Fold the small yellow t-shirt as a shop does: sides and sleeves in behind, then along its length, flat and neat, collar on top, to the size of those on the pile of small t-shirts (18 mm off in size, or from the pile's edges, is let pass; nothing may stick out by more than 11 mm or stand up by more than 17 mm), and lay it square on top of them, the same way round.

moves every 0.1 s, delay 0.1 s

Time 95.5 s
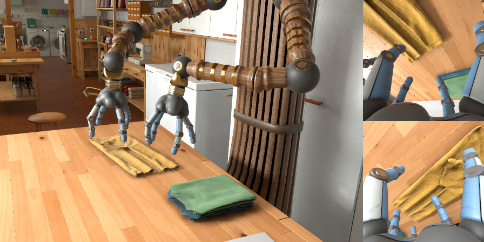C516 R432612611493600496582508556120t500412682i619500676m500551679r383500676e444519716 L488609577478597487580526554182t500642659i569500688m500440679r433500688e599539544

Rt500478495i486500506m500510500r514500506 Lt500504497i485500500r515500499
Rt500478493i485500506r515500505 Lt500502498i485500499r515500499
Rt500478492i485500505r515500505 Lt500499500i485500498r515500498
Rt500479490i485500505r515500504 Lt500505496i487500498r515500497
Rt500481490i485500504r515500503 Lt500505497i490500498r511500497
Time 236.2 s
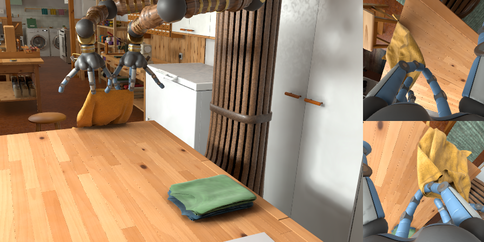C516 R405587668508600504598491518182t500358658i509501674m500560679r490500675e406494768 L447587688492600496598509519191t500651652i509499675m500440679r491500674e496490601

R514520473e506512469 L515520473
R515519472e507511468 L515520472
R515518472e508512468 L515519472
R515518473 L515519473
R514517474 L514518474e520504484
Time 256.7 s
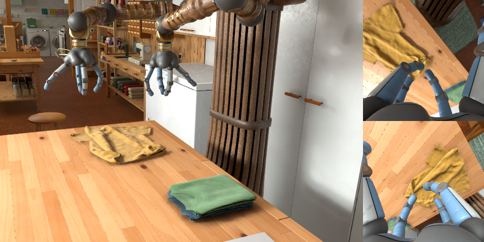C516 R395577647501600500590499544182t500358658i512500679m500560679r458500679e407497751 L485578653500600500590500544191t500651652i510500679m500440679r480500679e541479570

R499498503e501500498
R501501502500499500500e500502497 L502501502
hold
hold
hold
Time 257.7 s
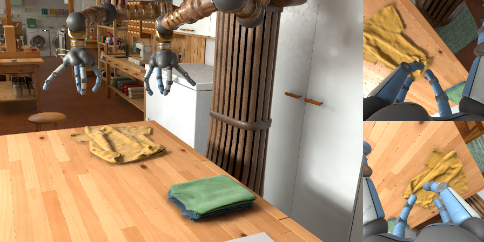C516 R394577648500600500590500544182t500358658i512500679m500560679r458500679e407497751 L485577653500600500590500544191t500651652i510500679m500440679r480500679e540479570

hold
hold
Rt500504504i506500501r491500501
Rt500519514r486500503
Rt500519514i506500501r486500503
Rt500521512i514500506r486500502
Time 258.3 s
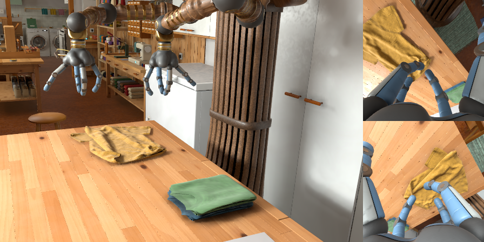C516 R394577647500600500590500544168t500373670i517500680m500560679r447500681e407497751 L485577653500600500590500544191t500651652i510500679m500440679r480500679e540479570

Rt500525510i514500505r486500502
Rt500525509i514500505r486500501
Rt500526507i515500504r485500500
Rt500526505i515500504r485500500
Rt500521502i515500503r485500499
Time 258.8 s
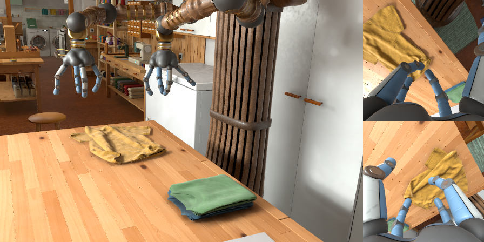C516 R394577647500600500590500544129t500411683i539500687m500560679r426500682e407497751 L485577653500600500590500544191t500651652i510500679m500440679r480500679e540479570

Rt500516500i515500502r485500499
Rt500512498i515500502r485500498
Rt500511498i515500501r485500497
Rt500510497i515500501r485500497
Rt500510497i516500500r485500496
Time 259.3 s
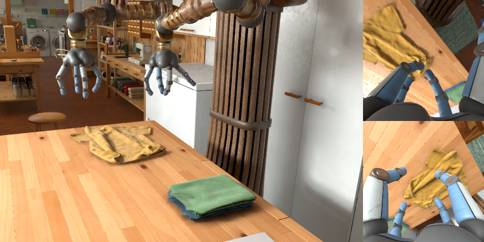C516 R394577647500600500590500544108t500432682i559500690m500560679r405500680e407497751 L485577653500600500590500544191t500651652i510500679m500440679r480500679e540479570

R501499501i515500499r486500496
Ri512500499r486500495
Ri511500498r486500494
Ri512500498r486500494
Ri511500498r486500493
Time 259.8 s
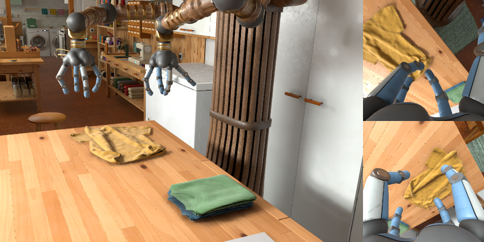C516 R394577647500600500590500544100t500440679i579500689m500560679r384500673e407497751 L485577653500600500590500544191t500651652i510500679m500440679r480500679e540479570

Ri512500497r487500493
Ri511500497r487500492 Lt500479517i506500501r494500500
Ri511500497r490500494 Lt500475519
Ri511500497r492500495 Lt500478516i506500501r486500505
Ri511500496r495500497 Lt500476513i514500506r486500505
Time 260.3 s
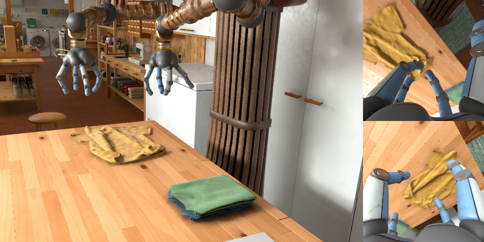C516 R394577647500600500590500544100t500441679i596500685m500560679r365500663e407497751 L485577653500600500590500544171t500630669i514500679m500440679r476500679e540479570

Ri510500496r496500498 Lt500475511i514500506r486500505
Ri509500496 Lt500475510i514500505r486500504
Ri510500496 Lt500477507i515500504r485500503
Ri510500495 Lt500481504i515500504r485500503
Ri510500495 Lt500486502i515500503r485500502
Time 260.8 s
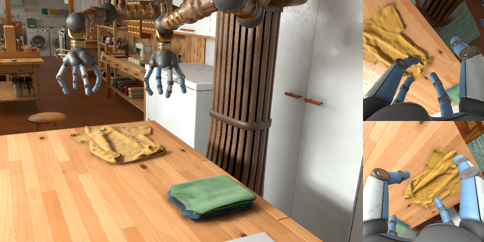C516 R394577647500600500590500544100t500440679i611500679m500560679r360500661e407497751 L485577653500600500590500544135t500594684i534500687m500440679r454500686e540479570

Ri509500495 Lt500490500i515500503r485500502
Ri510500494 Lt500491499i515500502r485500501
Ri510500494 Lt500492499i515500501r485500500
Ri510500494 Lt500491499i514500501r485500500
Ri510500493 Lt500491498i514500500r485500499
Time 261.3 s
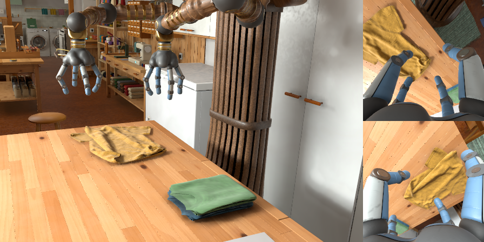C516 R394577647500600500590500544100t500440679i625500671m500560679r360500661e407497751 L485577653500600500590500544118t500577684i557500690m500440679r431500688e540479570

Ri510500493 Lt500491498i513500500r485500498
Ri509500493 Lt500492497i511500499r485500498
Ri508500494 Lt500491497i510500499r485500497
Ri505500496 Lt500493497i510500498r485500497
Li510500498r486500496
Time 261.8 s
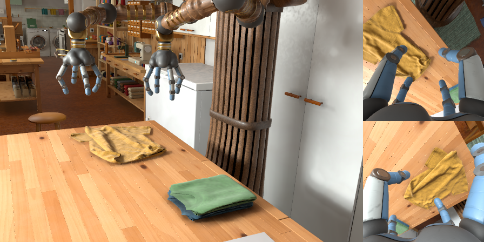C516 R394577647500600500590500544100t500440679i639500662m500560679r360500661e407497751 L485577653500600500590500544103t500563680i574500690m500440679r409500686e540479570

Li510500498r487500496
Li512500498r489500496
Li512500497r489500496
Li511500497r490500496
Li509500497r491500496
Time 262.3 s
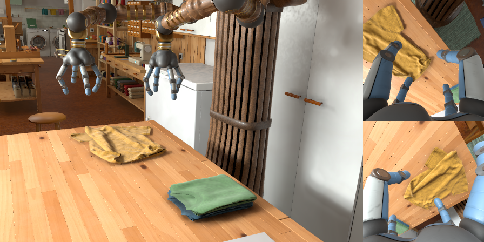C516 R394577647500600500590500544100t500440679i640500661m500560679r360500661e407497751 L485577653500600500590500544100t500560679i591500687m500440679r390500680e540479570

Li510500497r493500496
Li511500496r493500496
Li510500496r493500495
Li510500496r492500495
Rt500515500m500494502 Li510500496r491500494
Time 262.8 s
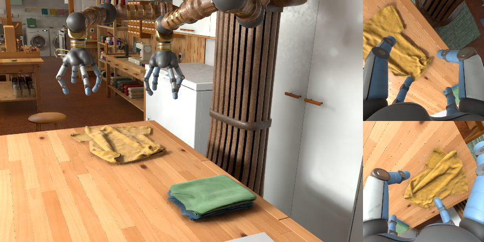C516 R394577647500600500590500544100t500440679i640500661m500560679r360500661e407497751 L485577653500600500590500544100t500560679i605500681m500440679r379500674e540479570

Li510500495r490500493
Rm500494502 Li509500495r490500493
Rm500494502 Li509500495r490500493
Rm500494502 Li510500494r491500493
Rm500494502 Li510500494
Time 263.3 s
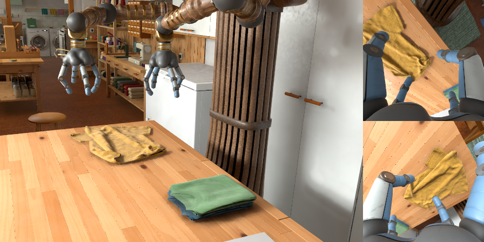C516 R394577647500600500590500544078t500455679i640500661m500553682r360500661e407497751 L485577653500600500590500544100t500560679i619500675m500440679r365500664e540479570

Rm500494502 Li510500494
Rm500494501 Li510500493
Rm500494501 Li510500493
Rm500494501 Li509500493
Rm500494501 Li507500494
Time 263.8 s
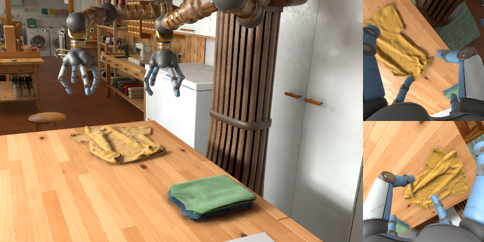C516 R394577647500600500590500544070t500455679i640500661m500544684r360500661e407497751 L485577653500600500590500544100t500560679i634500665m500440679r362500661e540479570

Rm500494501
Rm500494501
Rm500494501 Lt500491503i502500499m500506502
Rm500494500 Lt500493504
Rm500492499 Lt500492504m500506502
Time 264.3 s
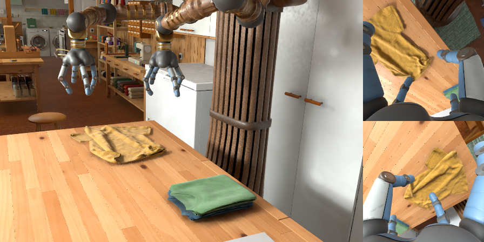C516 R394577647500600500590500544061t500455679i640500661m500536686r360500661e407497751 L485577653500600500590500544094t500556681i639500661m500442680r362500661e540479570

Rm500490498 Lt500492503m500506502
Rm500490498 Lt500489501m500506502
Rm500490498 Lt500486500m500506502
Rm500490497 Lt500484498m500506502
Rm500489496 Lt500484497m500506501
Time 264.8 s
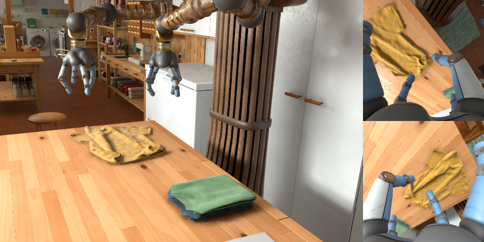C516 R394577647500600500590500544048t500455679i640500661m500522684r360500661e407497751 L485577653500600500590500544069t500540684i640500660m500451683r362500661e540479570

Rm500489496 Lt500483495m500508500
Lm500510499
Lm500510499
Lt500498500m500510499
Lm500510498
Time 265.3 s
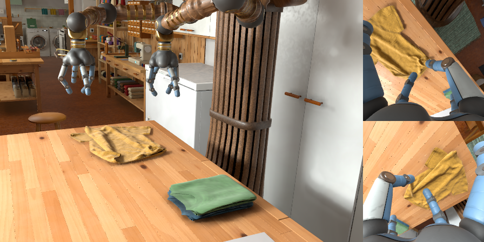C516 R394577647500600500590500544036t500455679i640500661m500510679r360500661e407497751 L485577653500600500590500544036t500520679i640500660m500464683r362500661e540479570

R500499502 L500499502m500511497
R500500503 L499500504m500511497
R499502505 L497501508m500510497
R498504507 L496502512
R496507509 L494503517
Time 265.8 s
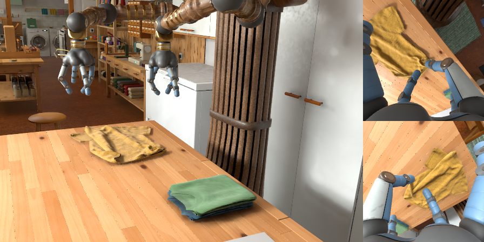C516 R394578649500600500590500544035t500455679i640500661m500510679r360500661e407498753 L483578656500600500590500544021t500520679i640500660m500479679r362500661e537480571

R495509511 L491505521
R494511513500501500500 L489508525
R493513515 L488510528e467511517
R493515515 L487511530e467510517
R494516515500500501500 L487512530e468514519
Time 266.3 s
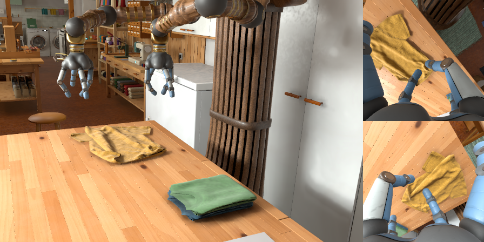C516 R390585655501600500590499544035t500455679i640500661m500510679r360500661e406501758 L477582669500600500590500544020t500520679i640500660m500480679r362500661e520485579

R495516514 L488514528e470514520
R495516513 L488515527
R495516512 L488515526500499501500
R497518511 L489516525
R497518510 L489516523
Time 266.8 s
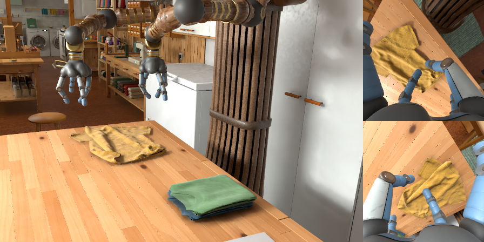C516 R387595662500600500590500544035t500455679i640500661m500510679r360500661e406506764 L470591684500600500590500545020t500520679i640500660m500480679r362500661e505493591

R497518510 L490517522e481515519
R498518509e501509502 L490518522e482514518
R498518508e501508501 L490518521e484514519
R498518508e502510501 L491520520e485516518
R499520508e502512501 L491522519e487518518
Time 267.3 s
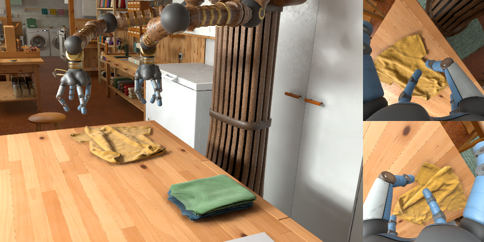C516 R385605667500600500590500544035t500455679i640500661m500510679r360500661e406511767 L463601696501600500590500545020t500520679i640500660m500480679r362500661e495501602

R499521507 L491524518e488519518
R500520507 L492526517e489520519
R500518506 L493525515e492520516
R501517505 L494523513e494517513
R502515503 L496520511e495514511
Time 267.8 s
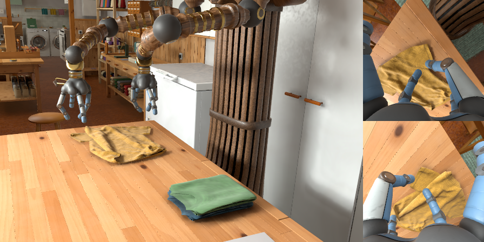C516 R384615670500600500590500544035t500455679i640500661m500510679r360500661e407517768 L459614704501600499590500545020t500520679i640500660m500480679r362500661e489511612

R501511502 L497515507
R501507501 L498510505
R502504501 L499507503
R502502500
L501501500
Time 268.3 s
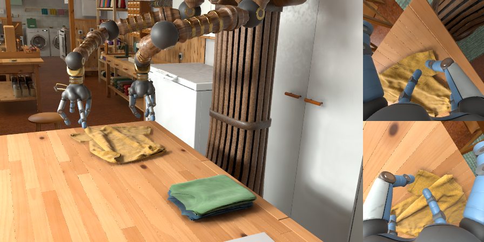C516 R384620671500600500590500544035t500455679i640500661m500510679r360500661e408519769 L457621707500600500590500545020t500520679i640500660m500480679r362500661e487515615

hold
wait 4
R502499499 L502499499
hold
hold
hold
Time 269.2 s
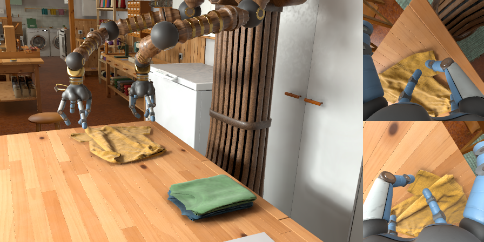C516 R384621671500600500590500544035t500455679i640500661m500510679r360500661e408519768 L457621707500600500590500544020t500520679i640500660m500480679r362500661e487515615

R502502500 L502503499
R502506499 L502507499
R503512498 L502511499
R503515497 L502515499500501500500
R503517498 L502517499e501508502
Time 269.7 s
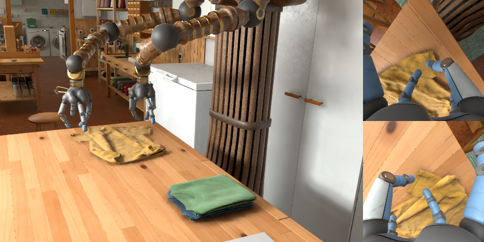C516 R384626670500600500590500544035t500455679i640500661m500510679r360500661e409522767 L457627707500600500590500544020t500520679i640500660m500480679r362500661e488518615

R503517498 L502517499e500506503
R503517498 L502517499
R503516497 L502516500
R503513498 L502512500
R502508499 L502508499
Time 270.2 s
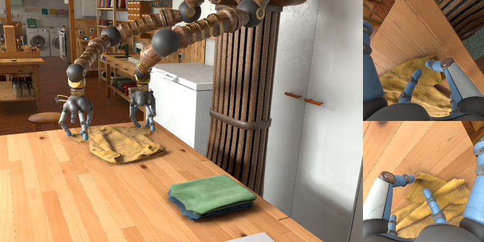C516 R385635669500600500590500544035t500455679i640500661m500510679r360500661e411528764 L457634707500600500590500544020t500520679i640500660m500480679r362500661e488523617

hold
hold
L501500500
L501500500
R502500499
hold
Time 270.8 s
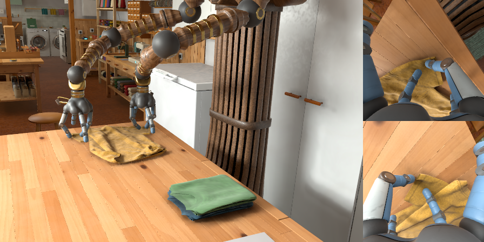C516 R385636669500600500590500544035t500455679i640500661m500510679r360500661e411528764 L457635707500600500590500544020t500520679i640500660m500480679r362500661e489523617

hold
R501500500
L501501500
R501501500
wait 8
Rt500507503
hold
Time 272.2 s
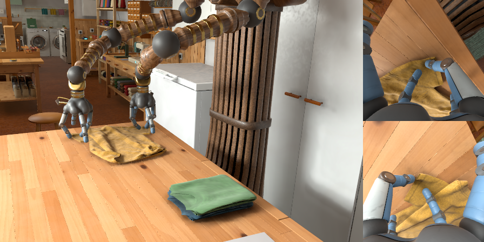C516 R385636669500600500590500544033t500456680i640500661m500509679r360500661e411528764 L457635707500600500590500544020t500520679i640500660m500481679r362500661e488524617

Rt500508502
Rt500508502
Rt500509501 L502501500
Rt500510501
Rt500510500
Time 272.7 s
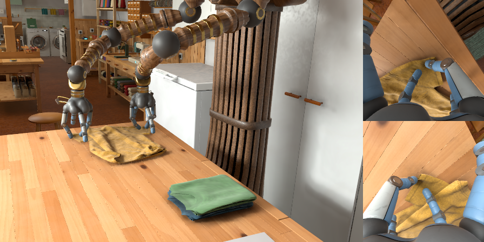C516 R384635669499600499590502544024t500467684i640500661m500510679r360500661e411528764 L457635707500600500590500544019t500519679i640500660m500481679r362500661e489524617

Rt500511500 L501501499
Rt500511499
Rt500511499
Rt500514497
Rt500517494
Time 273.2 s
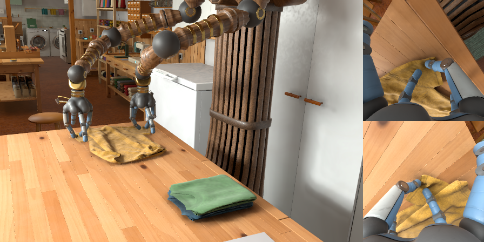C516 R384635669499600499590502544009t500481684i640500661m500510679r360500661e411528764 L457636707500600500590500544019t500519679i640500660m500481679r362500661e489524617

Rt500523488
Rt500520487
Rt500511491
Rt500500499
Rt500494503
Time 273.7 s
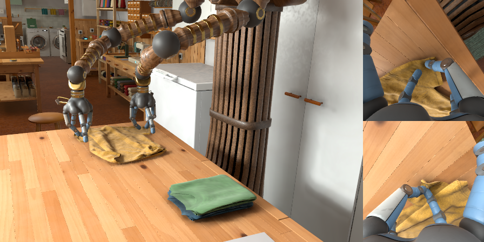C516 R385635669500600500590500544000t500497675i640500661m500512680r360500661e411528764 L457636707500600500590500544019t500519679i640500660m500481679r362500661e489524617

Rt500494503
hold
Rt500497502
hold
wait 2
Rt500519486m500489494
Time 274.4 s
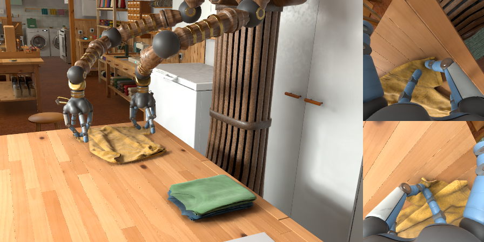C516 R385636669500600500590500544000t500491678i640500661m500510679r360500661e411528764 L457636707500600500590500544019t500519679i640500660m500481679r362500661e489524617

hold
Rm500490494
hold
hold
Rm500488493
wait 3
R502500500m500488493
R502499500 L502501500
R501497499 L503501501
R500495498 L504501501
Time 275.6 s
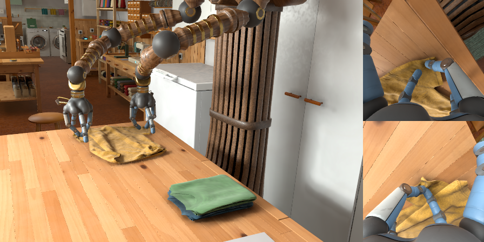C516 R385635669500600500590500544000t500497674i640500661m500511679r360500661e411528764 L457636707500600500590500544019t500519679i640500660m500481679r362500661e489524617

R499493498m500487492 L505501501
R498491498 L506501502
R497491497t500513490 L507501502
R496492497 L507501502
hold
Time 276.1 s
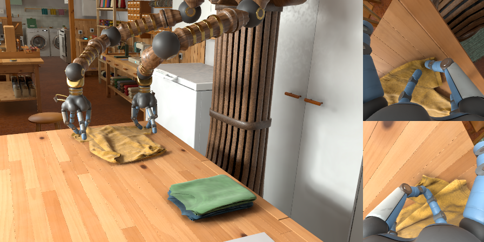C516 R383631668500600500590500544000t500498674i640500661m500511678r360500661e410526763 L460636708500600500590500544018t500519679i640500660m500481679r362500661e489524617

hold
hold
L501500500
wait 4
R501499500t500491502m500506501
Rt500492501
Rt500491501m500506501
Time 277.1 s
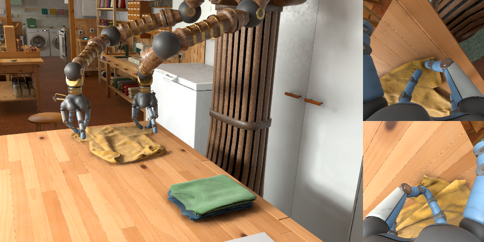C516 R383631668500600500590500544000t500494674i640500661m500512678r360500661e410526763 L460635708500600500590500544018t500519679i640500660m500481679r362500661e489524617

Rt500489502m500506501
Rt500488503m500506501
Rt500486503m500506500
Rt500490502m500506500
Rm500506500
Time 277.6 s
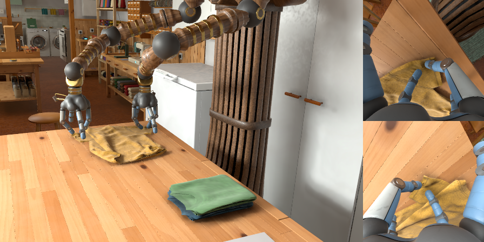C516 R383631668500600500590500544028t500474678i640500661m500522679r360500661e410526763 L460635708500600500590500544018t500519679i640500660m500481679r362500661e489524617

Rm500505500
hold
hold
hold
R503500500
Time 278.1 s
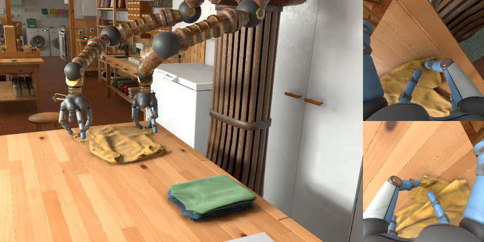C516 R383631668500600500590500544035t500472678i640500661m500527679r360500661e410526763 L460635708500600500590500544018t500519679i640500660m500481679r362500661e489524617

R505502500
R507504499
R508505499
R509505499
R509505499
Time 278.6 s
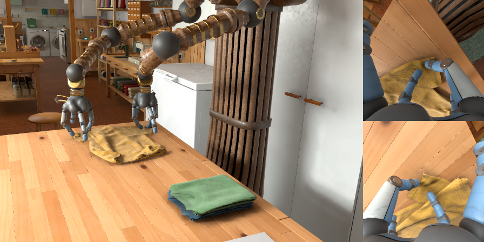C516 R386634667500600500590500544035t500472678i640500661m500527679r360500661e411528763 L460636708500600500590500544018t500519679i640500660m500481679r362500661e489524617

R508504500
R506503500
hold
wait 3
R502500500
hold
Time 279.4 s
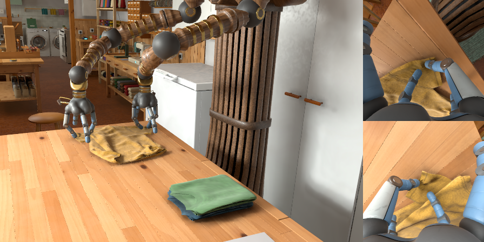C516 R388635667500600500590500544035t500472678i640500661m500527679r360500661e411529763 L460635708500600500590500544018t500519679i640500660m500481679r362500661e489524617

R501501500
hold
hold
hold
hold
R502501500
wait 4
R500501499 L502500500
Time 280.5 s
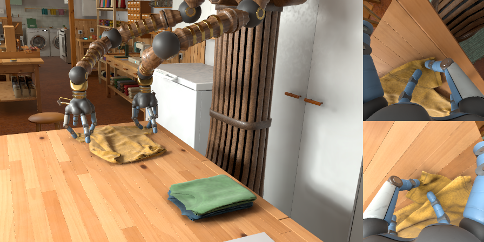C516 R388636667500600500590500544035t500472678i640500661m500526679r360500661e411529763 L460636708500600500590500544018t500519679i640500660m500481679r362500661e489524617

L503501500
R499500499 L503501500
R498500498 L503501501
R497501497 L504501501
R496501497 L505501502
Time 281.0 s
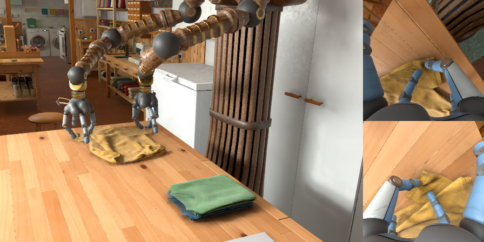C516 R386636666500600500590500544035t500473678i640500661m500526679r360500661e412529761 L461636708500600500590500544018t500518678i640500660m500481679r362500661e489525617

R495501496 L506501502
R494501496 L507501502
R494501496 L506501502
R493501496 L506501502
R494501496 L506501502
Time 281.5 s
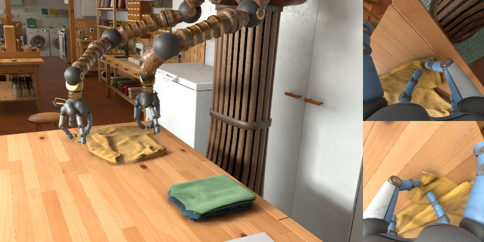C516 R382636664500600500590500544034t500473678i640500661m500526679r360500661e412530758 L463636709500600500590500544018t500518678i640500660m500481679r362500661e489525617

R494501496 L506500502
R493501496 L506500502
R493501496 L506501503
R494501496 L506501503
R494500496 L506501502
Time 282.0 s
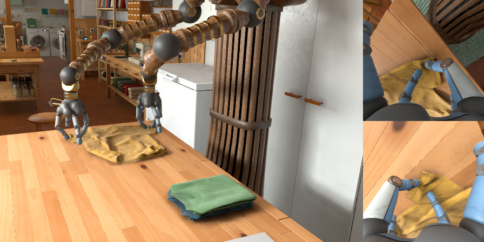C516 R379636662500600500590500544034t500473678i640500661m500526679r360500661e413530754 L465636711500600500590500544018t500518679i640500660m500481679r362500661e489526618

R494501496 L506501502
R494501496 L506501502
R494500496 L506501502
R494501496 L506501502
R494501496 L506501502
